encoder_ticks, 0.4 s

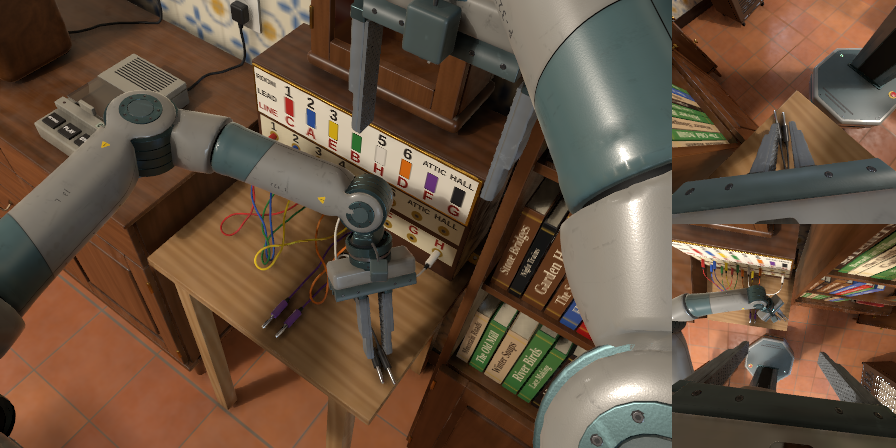R joints 143 13 -104 66 -42 110 -128, 530 -61 550, 0 0 -100, 6 -100 0, 128. L joints 90 21 -98 92 -67 67 -60, 561 -35 54, -26 -38 -89, -83 56 0, 20. Torso joints 523. Base. Camera 183 -230 917, 48 37 -79, 64 -77 3
3676,2193,866,2800,1570,3299,596,128,3072,2290,934,3091,1288,2810,1362,20,523,0,0,2048

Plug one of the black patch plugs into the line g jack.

3676,2192,866,2800,1570,3299,596,128,3054,2264,914,3134,1243,2757,1440,20,523,0,0,2048
